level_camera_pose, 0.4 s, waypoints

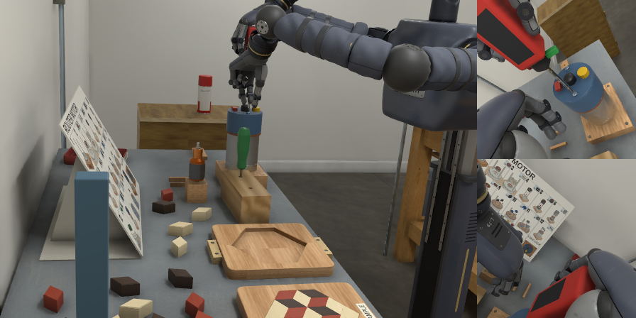R 47 147 1471, -1 100 -2, -98 -2 -21, 36, tips 16 21 124, 20 72 126, 4 72 125, -13 70 122, -28 87 110. L 48 251 1376, 0 100 0, 40 0 -92, 30, tips 15 -25 124, 24 -69 125, 7 -69 125, -10 -40 66, -21 -39 59. Base. Camera 509, 2 28 96, 100 -7 0
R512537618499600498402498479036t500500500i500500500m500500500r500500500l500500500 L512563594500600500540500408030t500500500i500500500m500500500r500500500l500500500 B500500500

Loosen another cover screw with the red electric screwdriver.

R512539618499600498402498479021t501539485i500476492m500488496r501495498 L512563594500600500540500408029i499500500
